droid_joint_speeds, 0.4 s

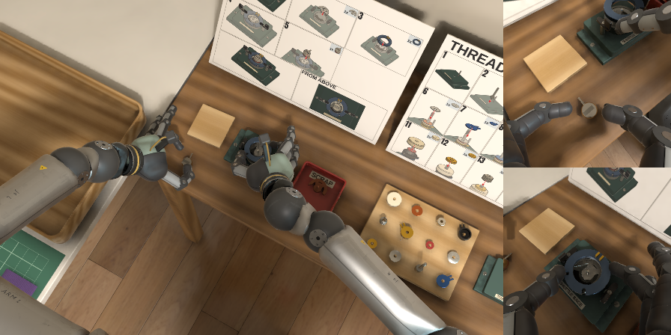R joints 43 -9 -71 71 -13 -53 142, 571 298 57, 57 47 -67, 66 -75 4, 51, tips 0 -35 145, 23 78 145, 0 34 146, -23 78 145. L joints 70 88 -105 102 -18 12 147, 503 435 40, 52 -42 -74, -70 -71 -8, 32, tips 0 26 129, 23 -102 129, 0 -24 131, -23 -102 129. Torso joints 745. Camera 158 119 1271, 29 14 -95, 40 -91 -1

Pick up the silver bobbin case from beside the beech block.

[0.00, 0.00, 0.00, -0.01, 0.00, 0.00, 0.00, 0.71, 0.000, 0.000, 0.000, 0.000, 0.000, 0.000, 0.000, 0.000, 0.000, 0.000, 0.000, 0.000, 0.00, -0.01, 0.00, 0.00, 0.00, -0.01, 0.00, 0.75, 0.000, 0.000, 0.000, 0.000, 0.000, 0.000, 0.000, 0.000, 0.000, 0.000, 0.000, 0.000, 0.000]
